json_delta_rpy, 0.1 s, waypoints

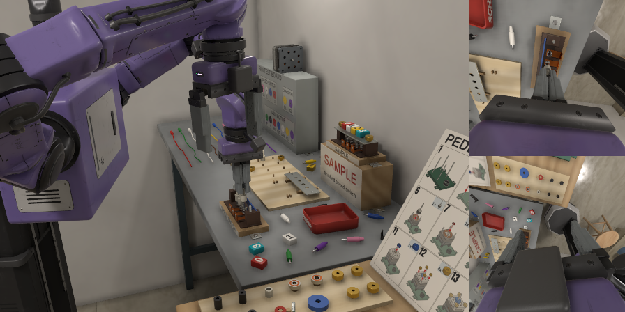R 410 -246 313, 1 0 -100, -76 -65 0, 94. L 418 51 87, 0 0 -100, -95 -30 0, 6. Base. Camera 441 -968 545, -3 94 -35, 100 1 -6

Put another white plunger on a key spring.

{"right": {"position": {"x": -0.2, "y": 0.6, "z": 0.2}, "rotation": {"roll": 0.3, "pitch": 0.1, "yaw": 0.3}}, "left": {"position": {"x": -0.5, "y": -0.4, "z": -14.5}, "rotation": {"roll": 0.1, "pitch": 0.3, "yaw": 0.0}, "grip": 0.00}, "base": {"forward": -0.1, "left": 0.0, "turn_left": 0.0}}
